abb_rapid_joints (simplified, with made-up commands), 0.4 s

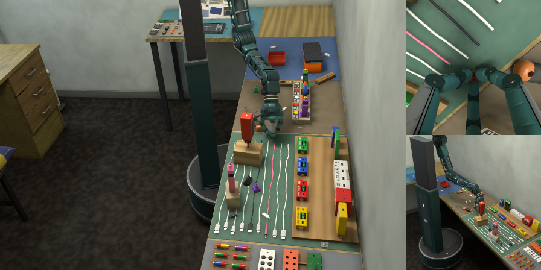R joints 76 12 73 -16 -48 -154, 165 -425 30, 1 0 -100, 9 100 0, 6, tips 0 -11 152, 11 6 152, -10 6 152. Torso joints 811. Base. Camera -112 -1834 1148, -1 79 -61, 99 -7 -10
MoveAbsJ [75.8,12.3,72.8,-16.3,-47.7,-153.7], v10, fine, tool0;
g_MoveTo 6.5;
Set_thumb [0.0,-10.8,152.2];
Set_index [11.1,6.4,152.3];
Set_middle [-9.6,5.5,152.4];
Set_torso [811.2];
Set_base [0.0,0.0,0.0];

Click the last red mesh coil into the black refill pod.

MoveAbsJ [75.8,12.1,74.4,-16.0,-49.0,-154.2], v20, fine, tool0;
g_MoveTo 0.0;
Set_thumb [0.0,0.2,146.2];
Set_index [-1.9,-1.6,144.3];
Set_middle [4.4,-2.5,143.4];
